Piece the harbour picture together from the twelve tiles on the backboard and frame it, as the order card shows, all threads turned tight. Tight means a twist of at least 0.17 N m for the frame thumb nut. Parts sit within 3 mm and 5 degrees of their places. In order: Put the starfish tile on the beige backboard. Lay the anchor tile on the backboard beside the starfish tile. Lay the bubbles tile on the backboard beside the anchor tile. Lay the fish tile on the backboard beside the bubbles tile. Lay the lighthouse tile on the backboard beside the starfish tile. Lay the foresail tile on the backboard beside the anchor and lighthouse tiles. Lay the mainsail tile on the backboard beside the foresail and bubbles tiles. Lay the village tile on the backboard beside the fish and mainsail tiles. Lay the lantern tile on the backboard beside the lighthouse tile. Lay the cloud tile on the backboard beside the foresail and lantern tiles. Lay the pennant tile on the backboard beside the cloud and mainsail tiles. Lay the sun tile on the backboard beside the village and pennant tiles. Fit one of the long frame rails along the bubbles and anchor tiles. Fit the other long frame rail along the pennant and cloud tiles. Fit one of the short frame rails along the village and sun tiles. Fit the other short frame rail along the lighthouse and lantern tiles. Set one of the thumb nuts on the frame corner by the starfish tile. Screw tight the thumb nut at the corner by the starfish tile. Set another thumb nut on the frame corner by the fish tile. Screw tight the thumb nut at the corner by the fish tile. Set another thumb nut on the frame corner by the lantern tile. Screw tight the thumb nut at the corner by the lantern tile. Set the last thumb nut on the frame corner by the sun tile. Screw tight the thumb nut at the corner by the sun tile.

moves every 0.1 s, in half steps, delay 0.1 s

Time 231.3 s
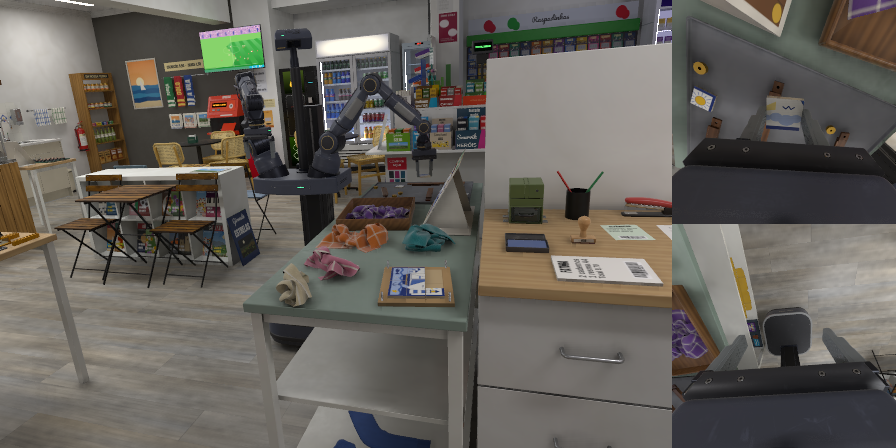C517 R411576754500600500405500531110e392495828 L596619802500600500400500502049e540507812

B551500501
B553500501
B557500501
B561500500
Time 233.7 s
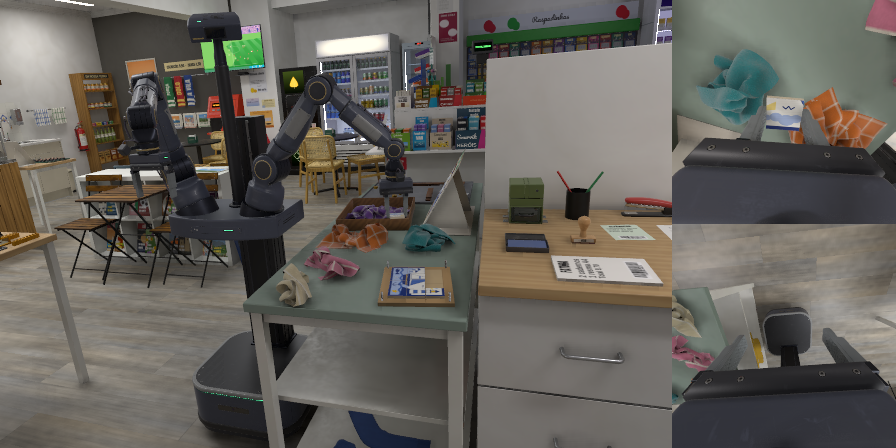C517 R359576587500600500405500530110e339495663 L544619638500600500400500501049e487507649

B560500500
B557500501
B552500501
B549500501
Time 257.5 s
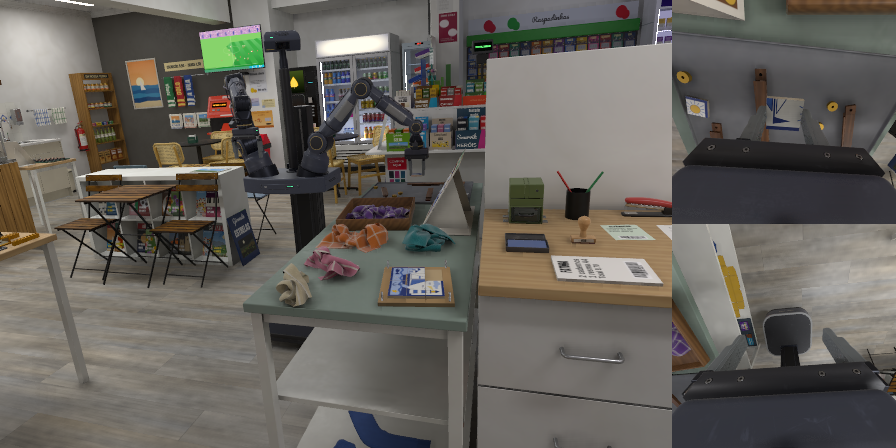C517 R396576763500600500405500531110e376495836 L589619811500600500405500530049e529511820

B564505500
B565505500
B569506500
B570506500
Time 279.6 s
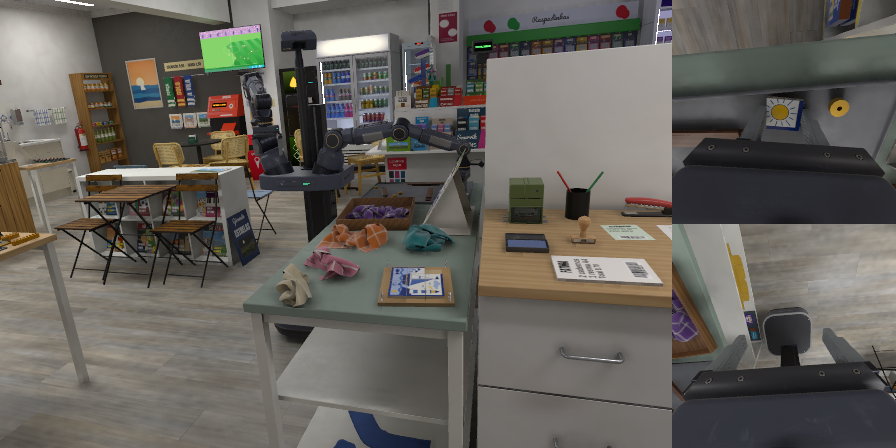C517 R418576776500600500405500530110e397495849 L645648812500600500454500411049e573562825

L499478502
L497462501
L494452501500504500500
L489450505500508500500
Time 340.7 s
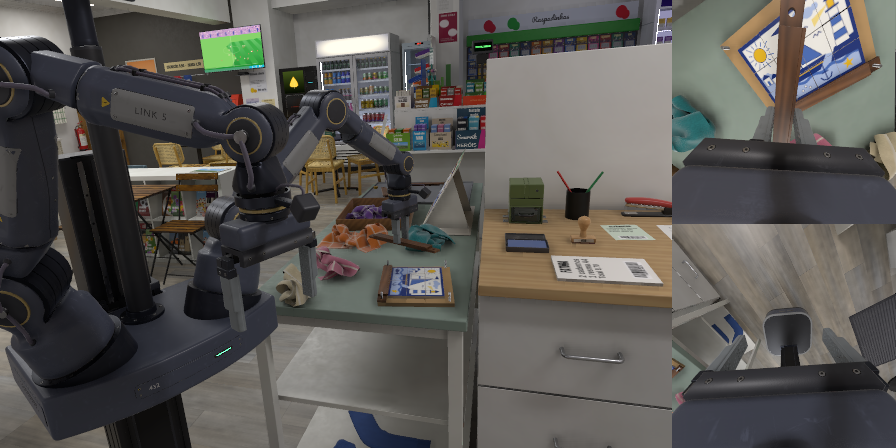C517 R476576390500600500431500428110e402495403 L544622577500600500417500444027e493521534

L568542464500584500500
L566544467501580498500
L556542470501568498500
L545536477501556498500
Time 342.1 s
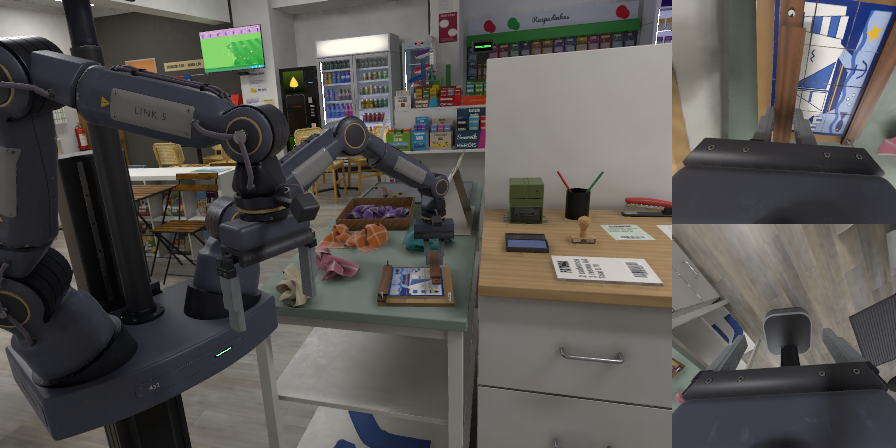C517 R476576390500600500431500428110e402495403 L562636567500600500401500516027e503536536

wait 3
L502498494
L507498483
L516498465
L525496452500502500500
L524498454
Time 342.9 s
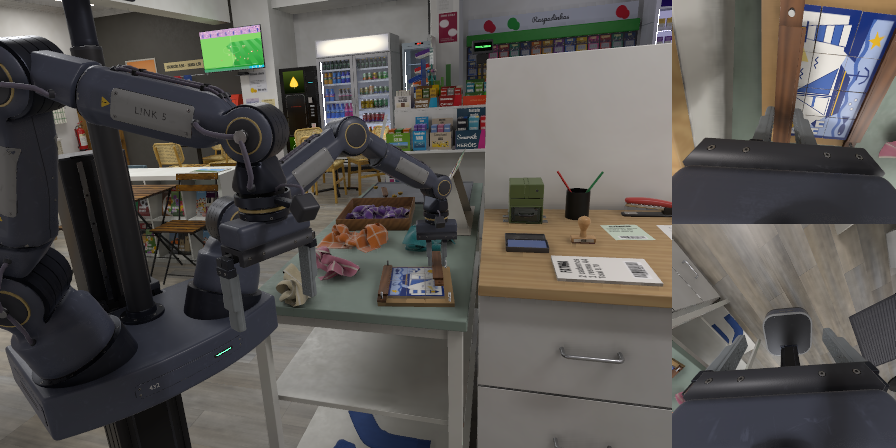C517 R476576390500600500431500428110e402495403 L565636562500600500401500517027e505536533

L517500468
L508506481
L502510494
L498512499
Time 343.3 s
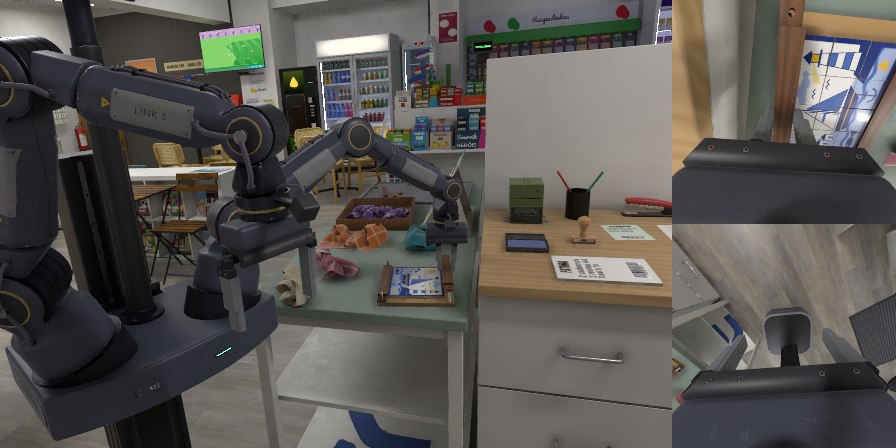C517 R476576389500600500431500428110e402495403 L569636556500600500402500517027e507536531

L497512501
L498514499
L498514499
L500514500
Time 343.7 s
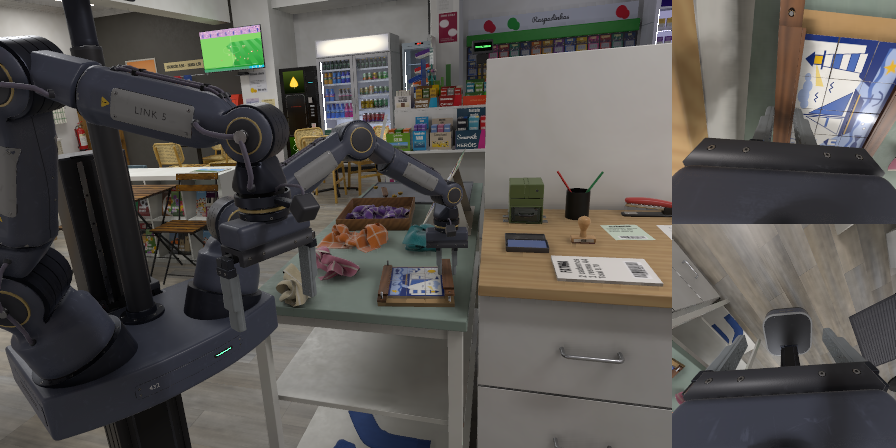C517 R476576390500600500431500428110e402495403 L569640556500600500401500517027e508538531

L498514499
L498512499
L497508501
L497506501
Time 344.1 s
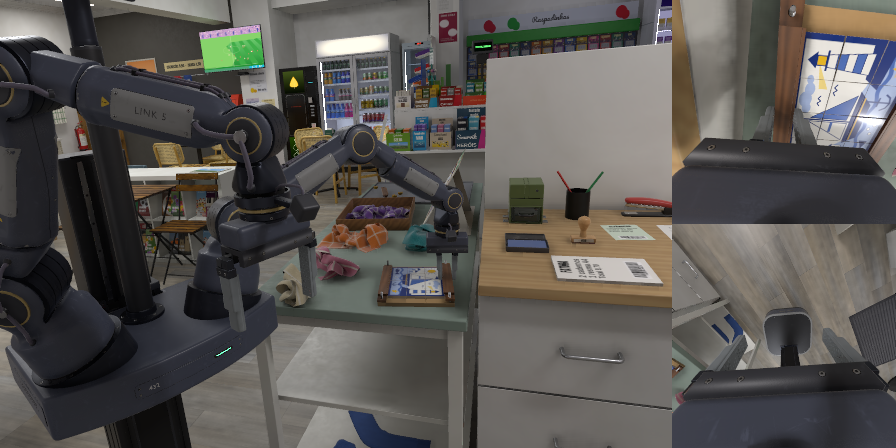C517 R476576390500600500431500428110e402495403 L569643556500600500401500517027e509541532

hold
hold
L498498499
hold
hold
L498498499500500500513
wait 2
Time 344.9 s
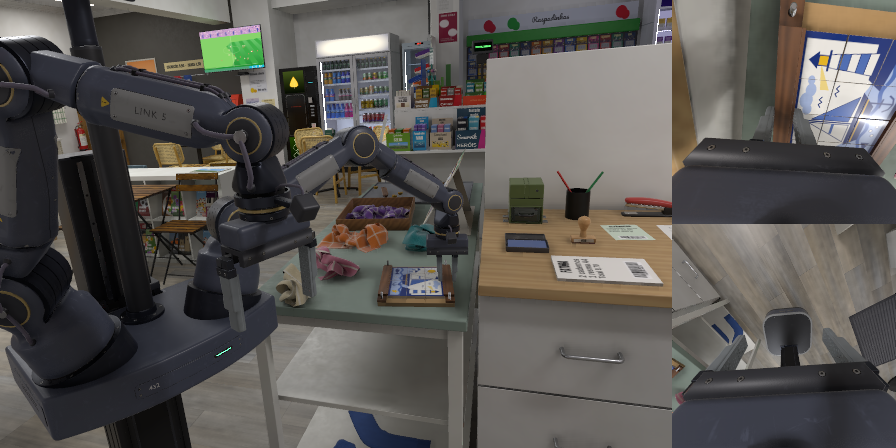C517 R476576390500600500431500428110e402495403 L569644556500600500401500517027e509541532

hold
hold
hold
L497496501
L497492501
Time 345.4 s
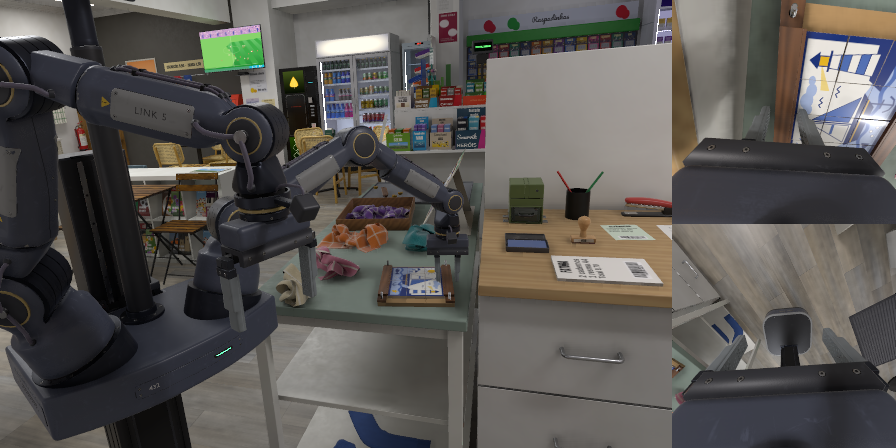C517 R476576390500600500431500428110e402495403 L569644556500600500401500517040e509541532

L497484501
L496476499
L494470501498496499500
L491470503498490499500
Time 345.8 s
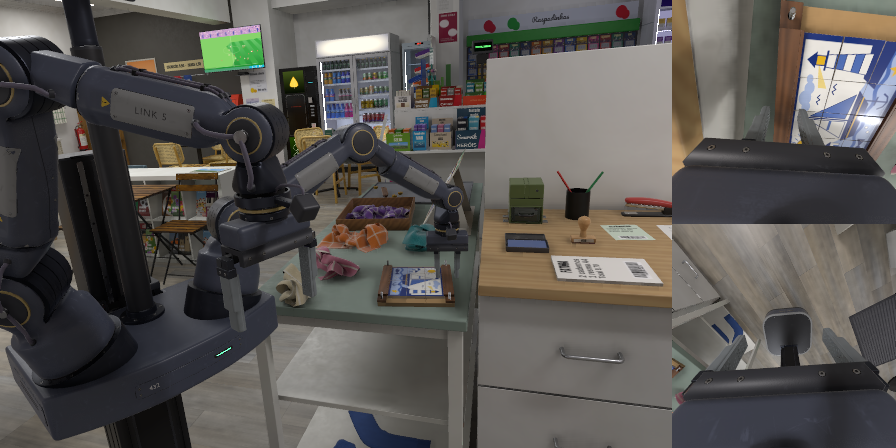C517 R476576390500600500431500428110e402495403 L569641556500600500401500517040e508540531

L481470507500474500500
L468470508500452500500
L456468511500432500500
L448468516500420500500
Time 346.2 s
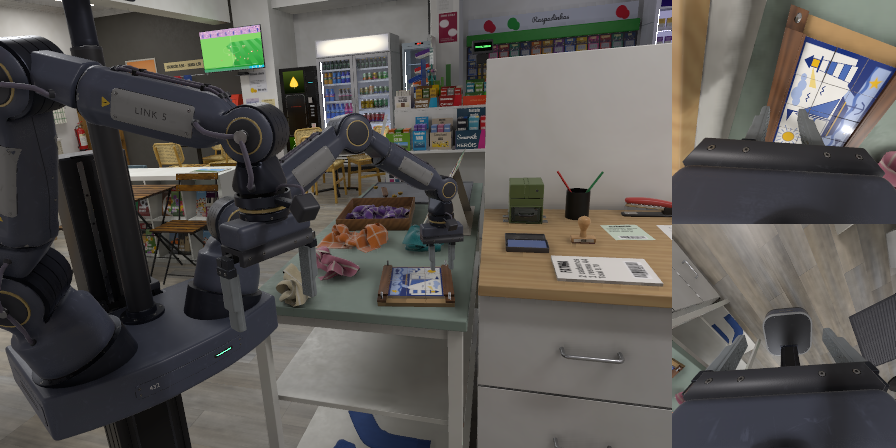C517 R476576390500600500431500428110e402495403 L565635557500600500400500492040e505534531

L444466518500412500500
L444468518500412500500
L446470516499412502500
L443470517499410502500
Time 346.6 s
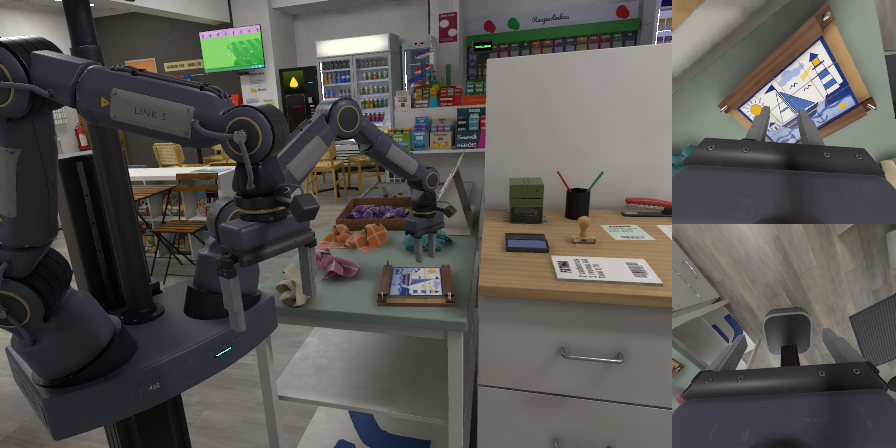C517 R476576390500600500431500428110e402495403 L554628561501600500425501434040e500524528

L443472517500410500500
L446474516500412500500
L446478516499414502500
L446480516499414502500
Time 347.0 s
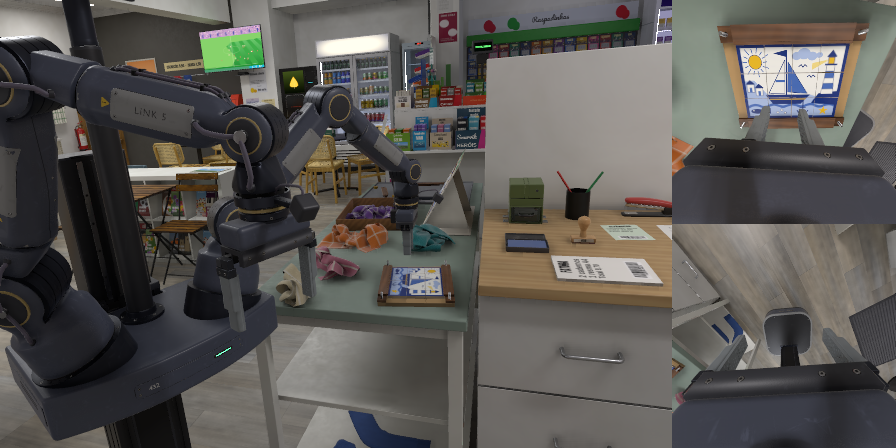C517 R476576389500600500431500428110e402495403 L541623565500600500489500401040e494515525

L448480516500420500500
L455484513500428500500
L467488509500448500500
L481494507500472500500
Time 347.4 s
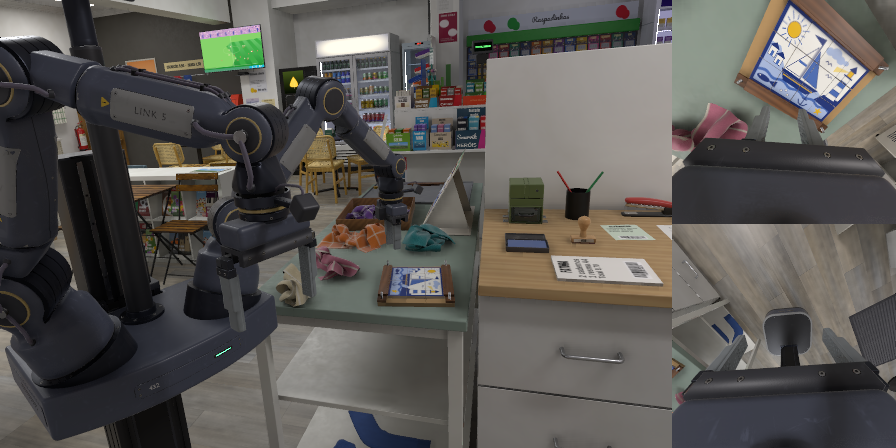C517 R476576389500600500431500428110e402495403 L533620568500600500536500407040e491512523

L491496503500486500500
L494498501
hold
hold
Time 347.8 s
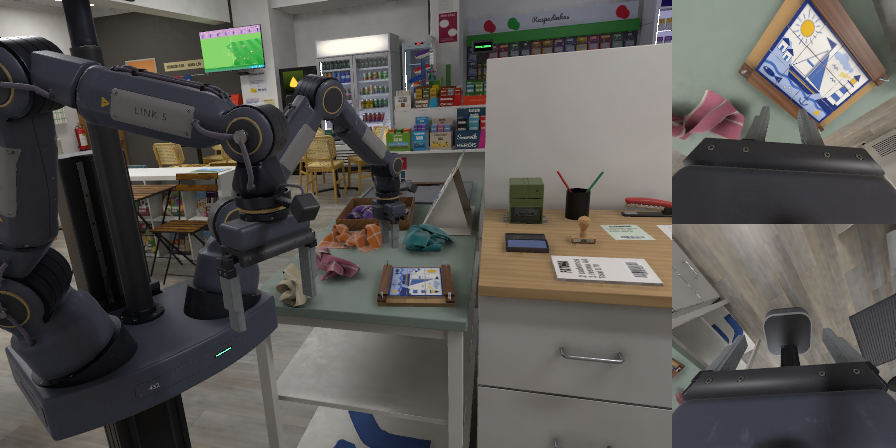C517 R476576390500600500431500428110e402495403 L531619569500600500544500410040e490511523

B498500499
B493500495
B485499490
B477499484
B470499479
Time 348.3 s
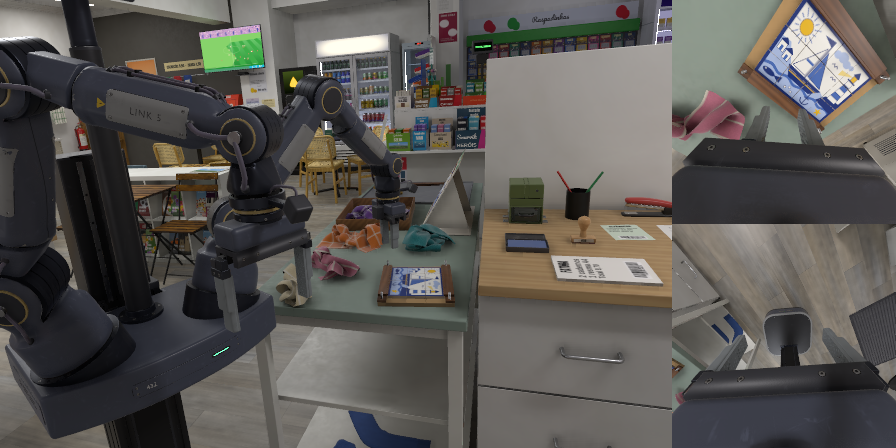C517 R474576390500600500430500429110e399495405 L531619568500600500543500410040e489511523

B463499474
B456499469
B449499464
B444499461
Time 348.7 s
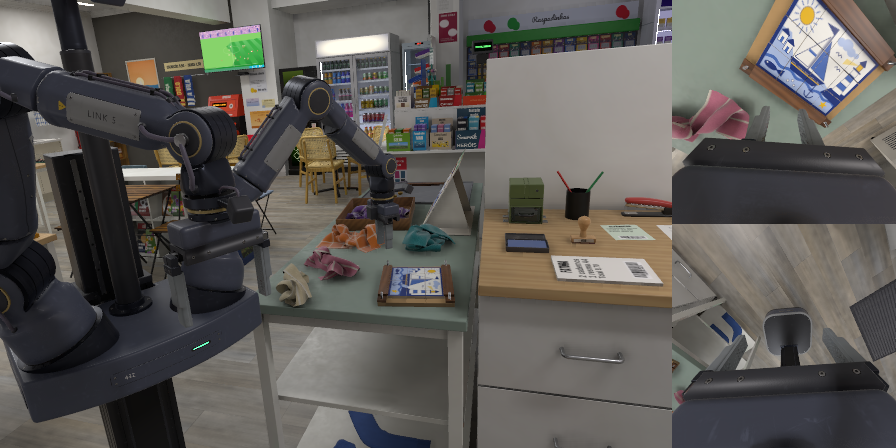C517 R456576395500600500425500434110e383495415 L527619568500600500536500407040e482511527

B438499457
B434500454
B431500451
B429500450
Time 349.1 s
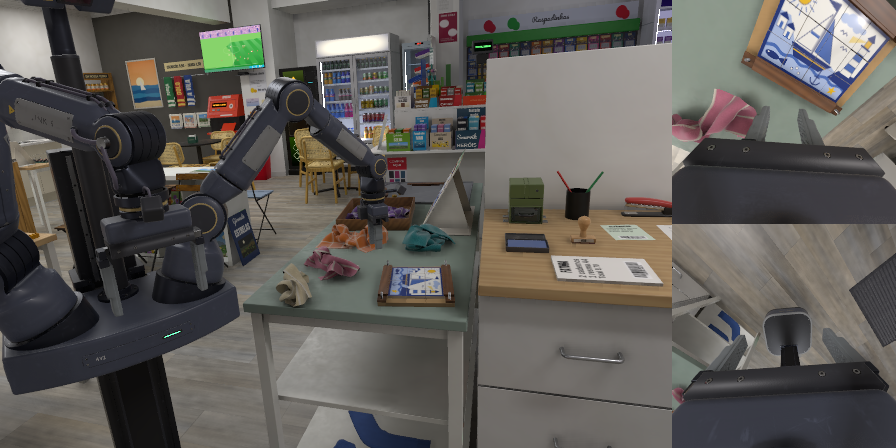C517 R429576406500600500417500444110e359495435 L520619569500600500524500403040e471511533

B428499449
B426499448
B428500449
B426500449
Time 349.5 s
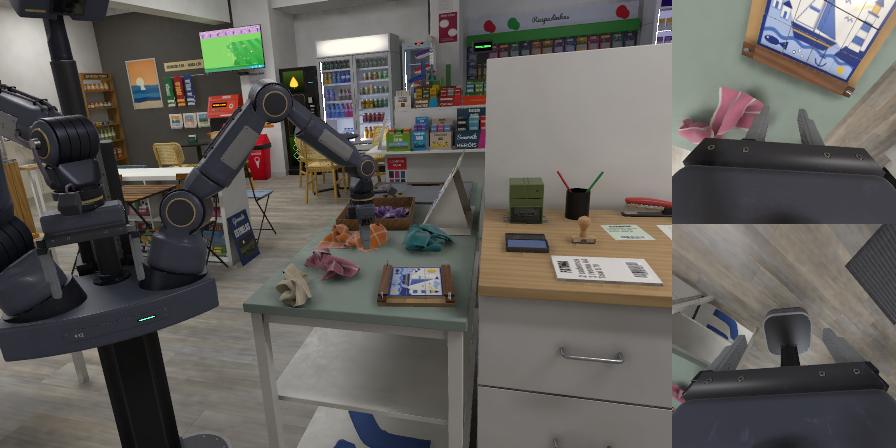C517 R398576423500600500410500457110e333495462 L512619571500600500509500400040e458511542

B430500452
B432499452
B435499454
B441499458
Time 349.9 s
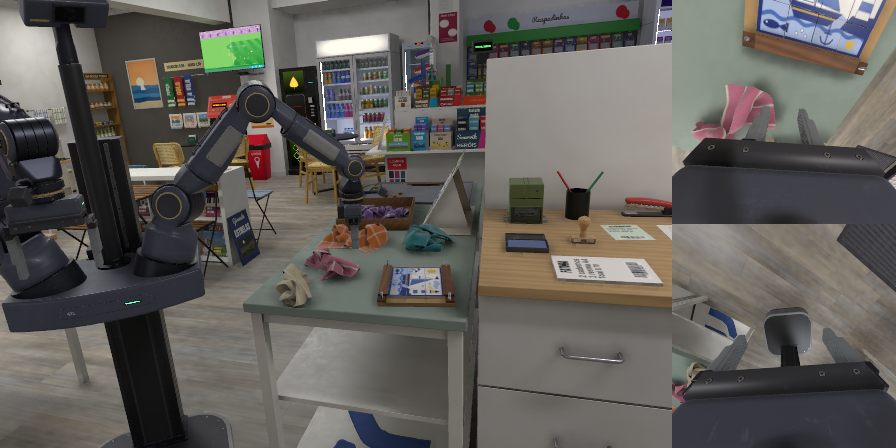C517 R367576447500600500404500472110e308495499 L505619574500600500493500400040e446511556

B445500461
B450500465
B457499470
B465499475
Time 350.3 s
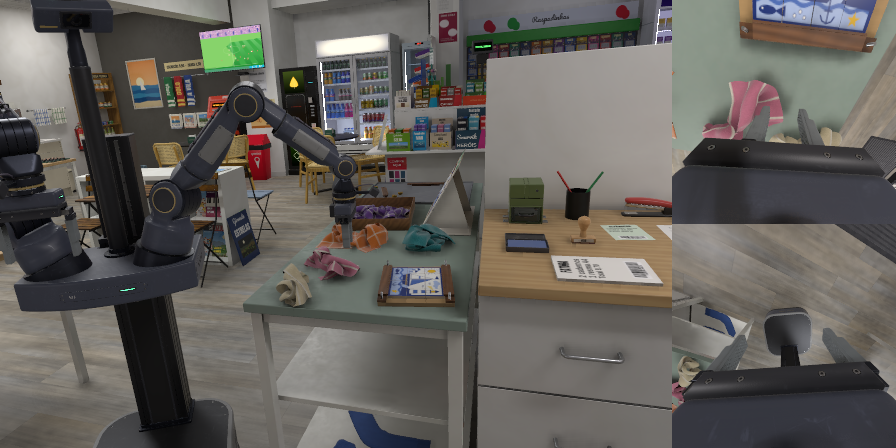C517 R349576467500600500401500483110e297495523 L500619578500600500482500402040e440511566

B471499480
B479499485
B487499491
hold
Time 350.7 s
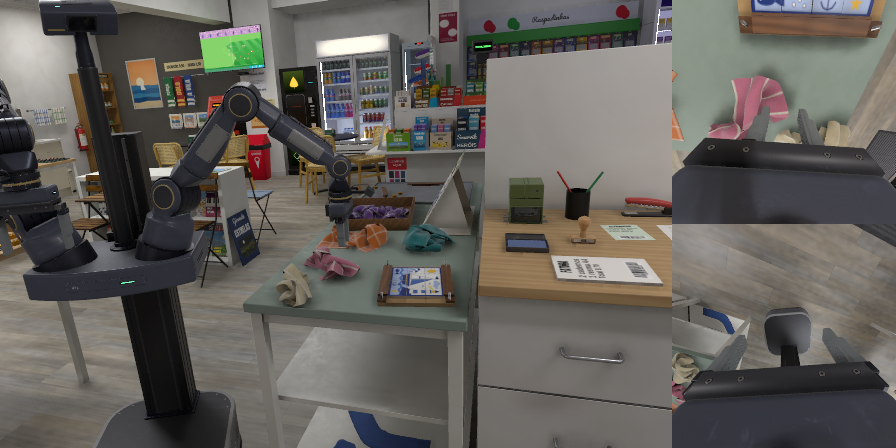C517 R342576476500600500401500488110e293495533 L498619579500600500477500403040e437511569

B497500499
B495501499
B490503498
B486504497
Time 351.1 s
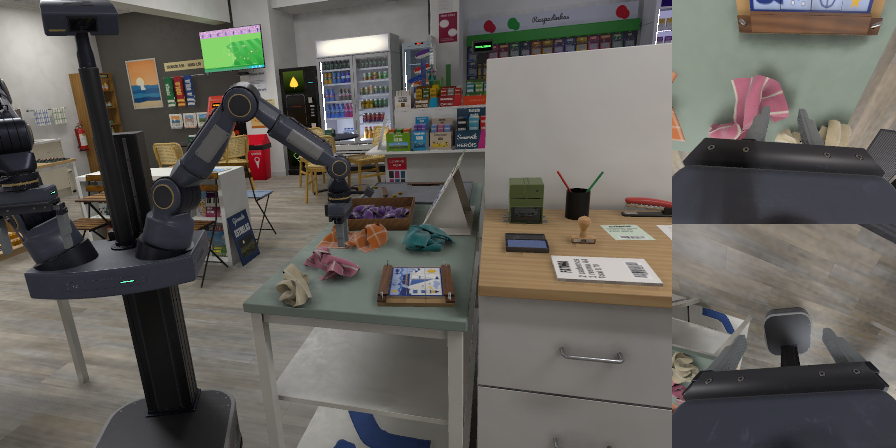C517 R340576477500600500401500489110e292495536 L497619579500600500476500403040e437511571

B482504497
B479505496
B475506495
B471507494
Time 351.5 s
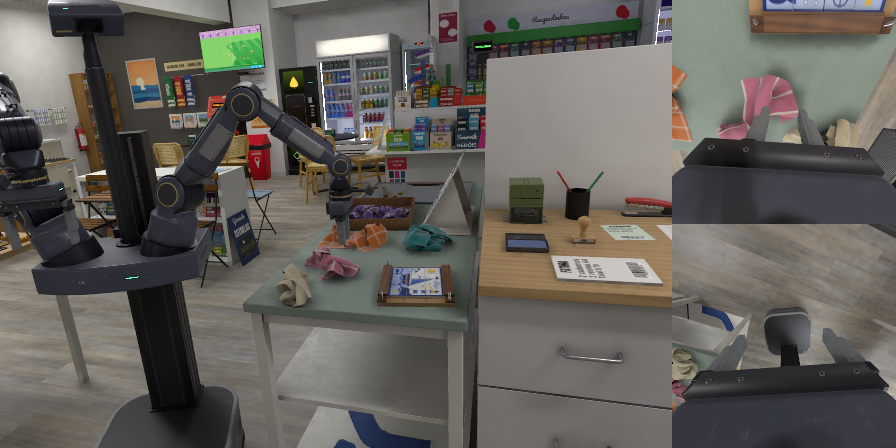C517 R340576485500600500401500490110e293495543 L498619586500600500475500403040e438511577

B467508494
B464509493
B461510492
B457511491
